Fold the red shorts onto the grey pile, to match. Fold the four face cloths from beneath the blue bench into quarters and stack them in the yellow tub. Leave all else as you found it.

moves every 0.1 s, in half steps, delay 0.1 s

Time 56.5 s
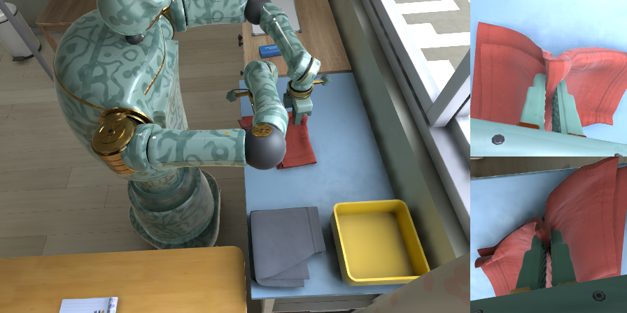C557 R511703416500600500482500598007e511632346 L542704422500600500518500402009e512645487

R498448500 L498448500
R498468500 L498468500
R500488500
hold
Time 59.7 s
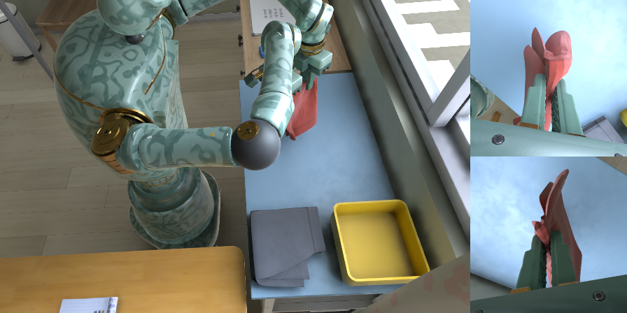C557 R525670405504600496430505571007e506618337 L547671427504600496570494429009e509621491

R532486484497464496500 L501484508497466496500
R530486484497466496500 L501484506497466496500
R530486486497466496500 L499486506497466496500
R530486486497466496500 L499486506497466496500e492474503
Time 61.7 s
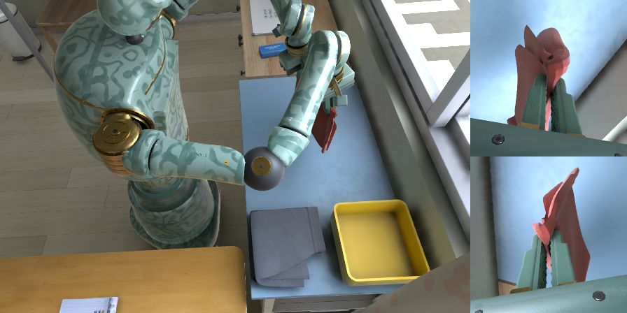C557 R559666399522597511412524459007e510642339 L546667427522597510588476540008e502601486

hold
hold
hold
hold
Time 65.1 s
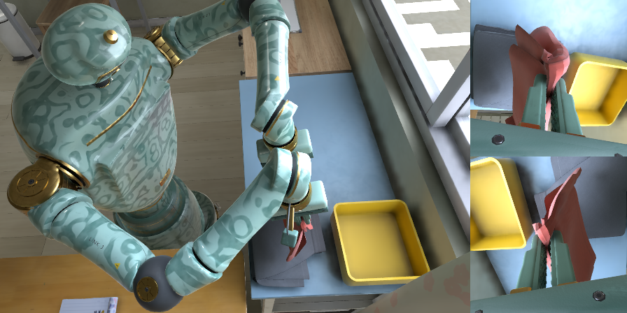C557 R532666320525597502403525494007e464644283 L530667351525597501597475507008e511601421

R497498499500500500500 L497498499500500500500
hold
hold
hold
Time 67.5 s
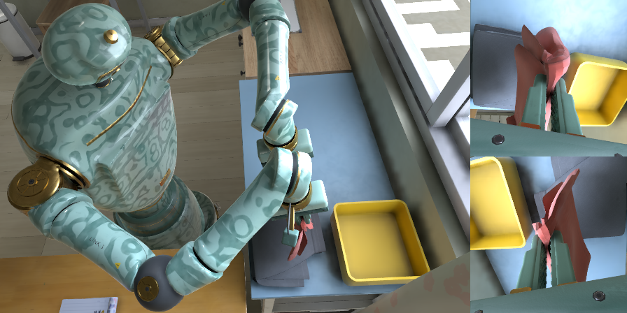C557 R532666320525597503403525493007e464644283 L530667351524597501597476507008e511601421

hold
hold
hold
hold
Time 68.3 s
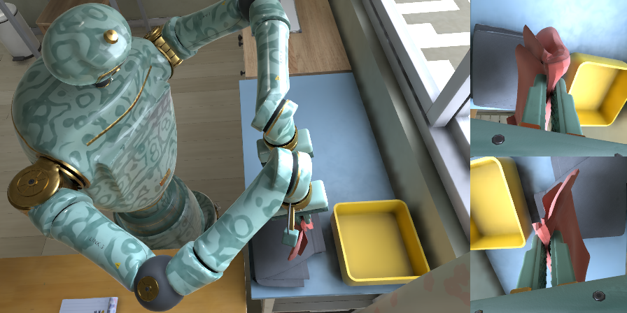C557 R532666320525597503403525493007e464644283 L530667351524597501597476507008e511601421

hold
hold
hold
hold
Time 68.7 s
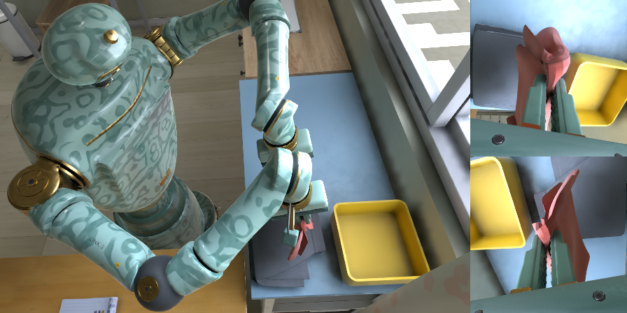C557 R532666320525597503403525493007e464644283 L530667351524597501597476507008e511601421

hold
hold
hold
hold
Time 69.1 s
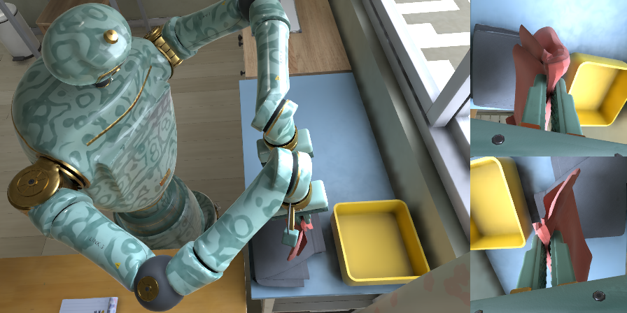C557 R532666320525597503403525493007e464644283 L530667351524597501597476507008e511601421

hold
hold
hold
hold
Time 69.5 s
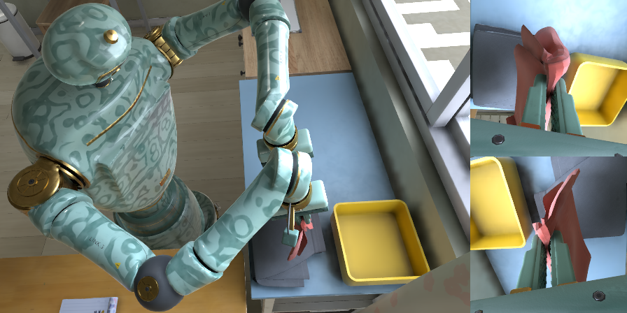C557 R532666320525597503403525493007e464644283 L530667351524597501597476507008e511601421

R522500491499502498500 L522502491501502497500
R546504480498502497500 L546504483502502496500
R559506474500502496500 L559506477502502496500
R558506475498504494500 L560506476501502494500
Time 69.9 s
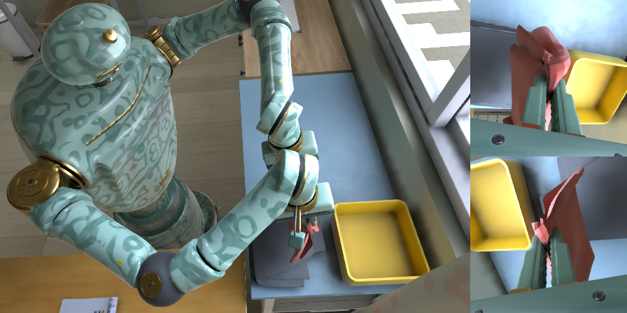C557 R536666319525597502404526493007e466644286 L535667349526597502596474507008e512603419

R555504475498504494500 L559504477500504493500
R552506477498502494500 L554506477
R534516486500502493500 L532516487500502493500
R508526495501502490500 L508528495499502491500
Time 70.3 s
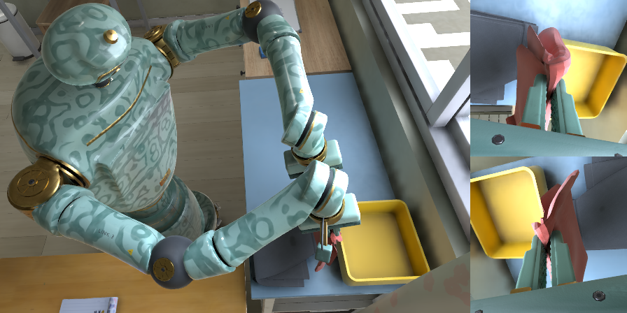C557 R548668313528596502404528494007e469644293 L547669344529596502596471505008e513609413

R492530498500502488500 L493530500501502490500
R490530499500502488500 L488530500502502492500
R486530500501502490500 L481530500501500490500
R476528499501500490500 L475530502501500490500
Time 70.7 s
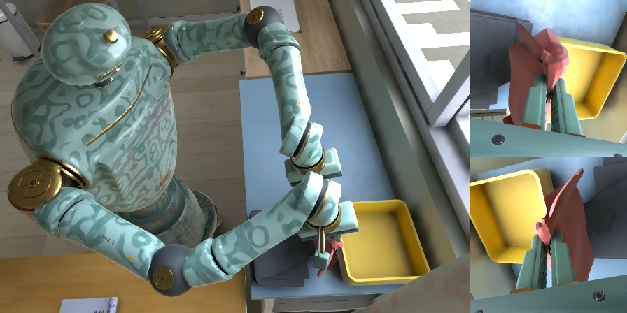C557 R549674313535594502406535495007e467650289 L547675343535594502594465505008e514611412

R468524499500500488500 L469526500500500488500
R468524499500502488500 L468524499501500490500
R471526499500502488500 L469524500502500489500
R473526498501500490500 L472526501502500489500
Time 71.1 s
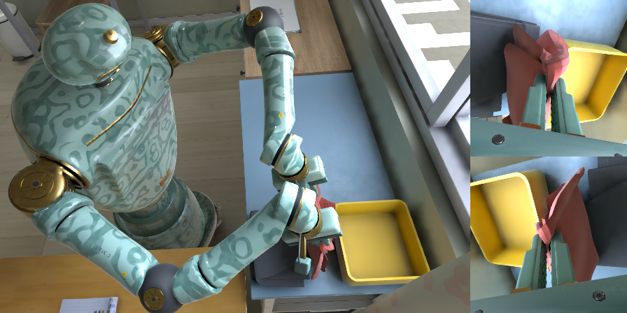C557 R543680312542591502409542495007e461658282 L542681343542591502591458505008e513610411

R471526499501500490500 L471526502500500488500e488488484
R471522499501500490500 L472522501501500490500e488492481
R481514500500502493500 L482512502
L491504501501500497500
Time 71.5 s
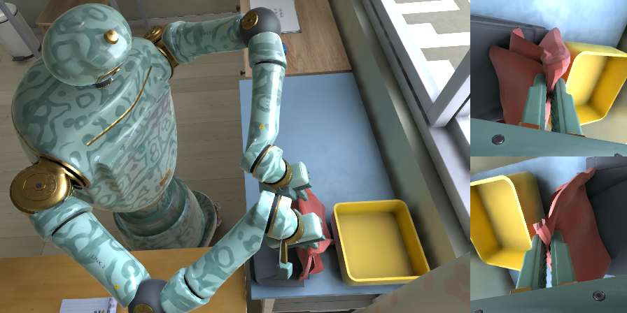C557 R538685312548588503413548495007e454666277 L536686343549587502587451505008e511609408

hold
hold
hold
hold
hold
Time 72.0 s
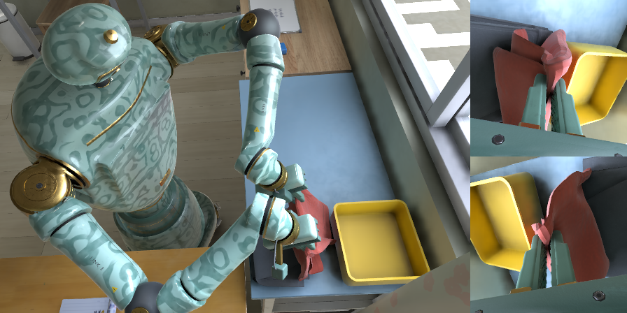C557 R537686312549587502413549496007e453667276 L535687343550587502587450505008e511609407

hold
R504488500500500488500 L506488501501500490500
R512478500500500478500 L513478501502500480500
R514472500503500475500 L514472503503500475500
R517474501503500475500e487522499 L514472503503500475500
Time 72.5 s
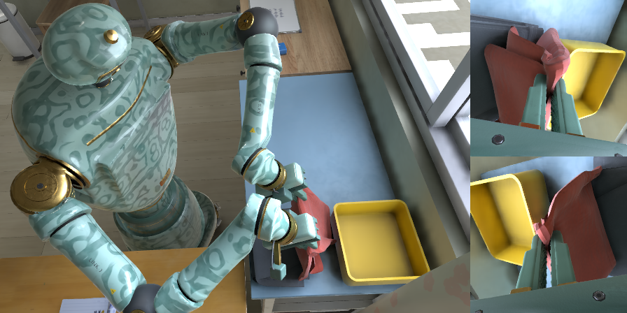C557 R539683312557582503418557495007e452668276 L537684343557582503582443504008e509607406

R520484502500502474500 L518482503501500476500
R522494500500502474500 L523494502501500476500
R523500502502500473500 L524500504502500473500
R522502500501500476500 L521502503503500475500
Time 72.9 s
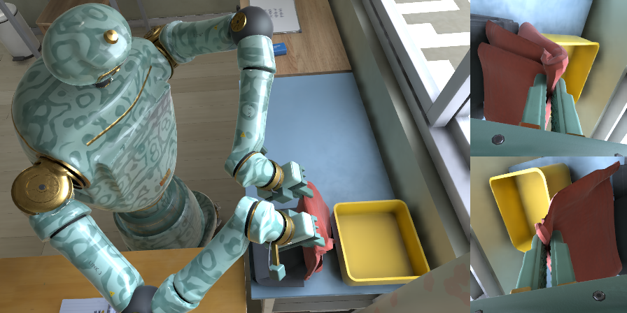C557 R543681312571571504429571496007e449673276 L541682343570571503571429504008e506605403

R512510500501500483500 L511508502501500483500
R501516502501500490500 L501518502
R496522500 L497522502500500496500
R493522500500502496500 L494522502e506522491
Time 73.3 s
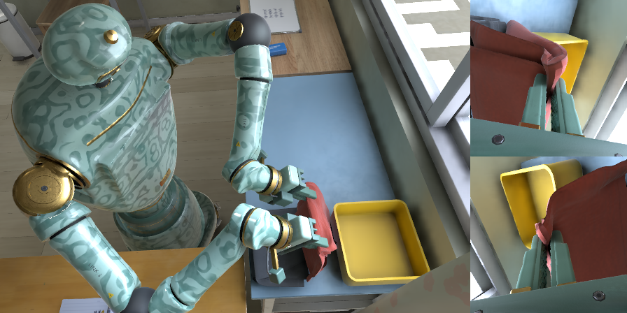C557 R545684313577563504437577497006e446678276 L543685343577563503563423503008e505606399

R486518500 L487518501501498497500e507522493
R478512500 L478512502e505518492
R476508499501500497500 L474506500501500497500e495504489
R473510498 L472510501e492506484
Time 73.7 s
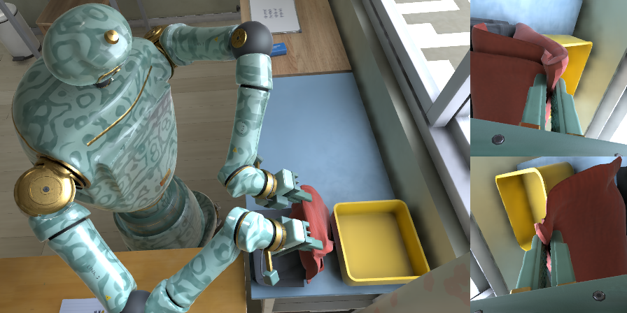C557 R542687312578562504438578497006e443681275 L540688343578562504562422504008e506610398

R475510497 L474512500e494506487
R476510499 L475512502502500499500e499510491
R474508500501502497500 L473508503e498512489
R474510500 L473508503e498512489
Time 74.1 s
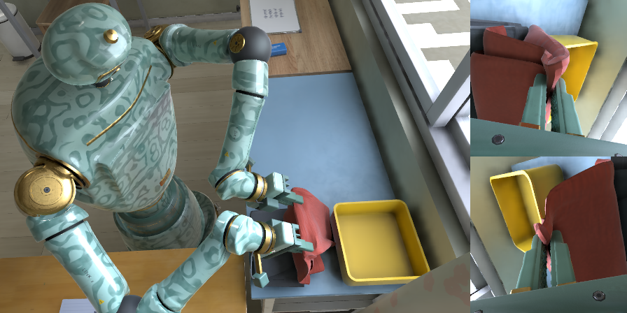C557 R537689312579561504439579497006e438682273 L535690343579561504561421503008e505611395

R485508498 L484508501e501510494
R496498498499500498500 L496498500e499500498
Le500500500
hold
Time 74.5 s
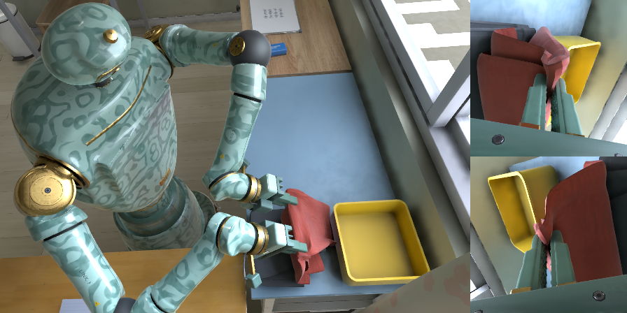C557 R534690312580560504440580497006e435684272 L532691343579561504561421503008e505613394

hold
hold
hold
hold
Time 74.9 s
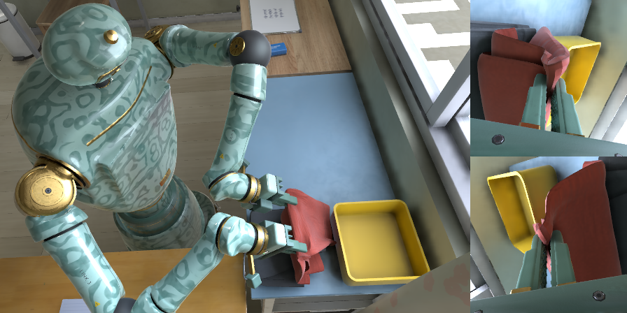C557 R534691312580560504440580497006e435684272 L532691343579561504561421503008e505613394

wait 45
R497500499 L497500502
R485506498 L487508501501498497500e501514494
R473514498 L472514501e504524491
R467518497501500497500 L465518501500500496500e504532488
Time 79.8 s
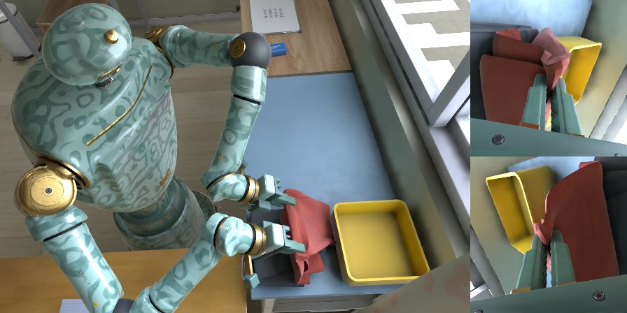C557 R532692312580560504440580497006e434684272 L531693343580560504560420503008e505614394

R466520498500500496500 L465520501e504534488
R465520496500502496500 L465520501501500497500e495526482
R467520497 L467520500e492524479
R469520496 L468520502501500497500e498532485
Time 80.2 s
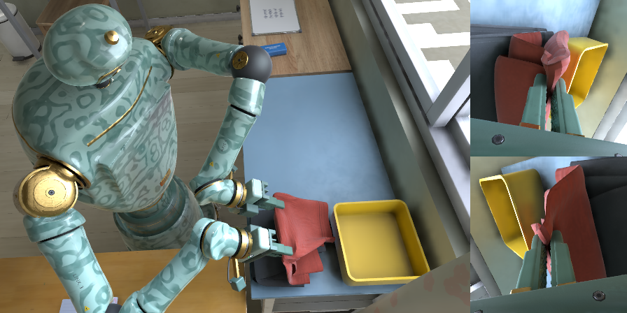C557 R525696312581558504442581497006e426687270 L524697342581559504559419503008e506620391

R473522498 L472522501e504540491
R476522499 L475522502e506542494
R476522499 L475522502e498530489
R475522497 L475522502e498532489
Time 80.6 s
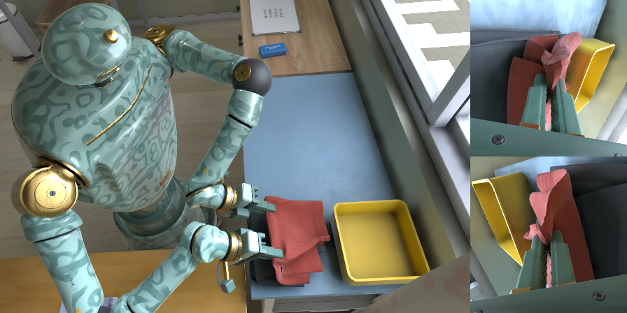C557 R520700311581558504442581497006e420689268 L518702342581558503558419503008e506627389

R475522497 L474520500e500536493
R477524498 L475522502e496532490
R477524498 L478522502500498500500e494532490
R477522498 L478524502e495536492
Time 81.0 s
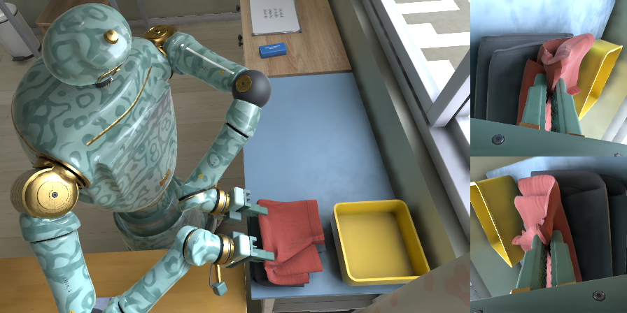C557 R515705311581558504442581497006e414690268 L513706342581558503558419503008e506634387

R479522497 L478522502e495532492
R487514499 L485514502
R494506499
hold
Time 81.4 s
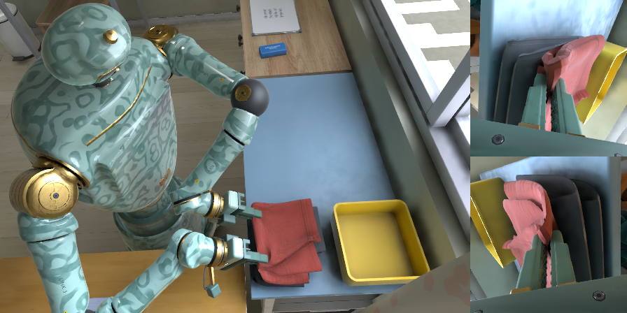C557 R511709311581558504442581497006e409691267 L510710341581558503558419503008e505639386

hold
hold
R505502497 L506504501
R511504498 L510506501
R515506498 L513508501
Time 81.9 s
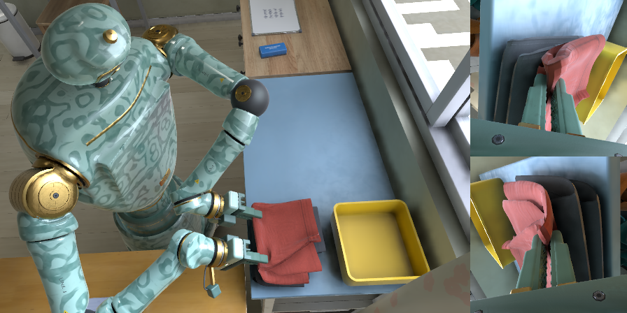C557 R512709311581558504442581497006e409691267 L510710341581558503558419503008e505640386

R513506499 L514506503
R508504497 L511504502
hold
hold
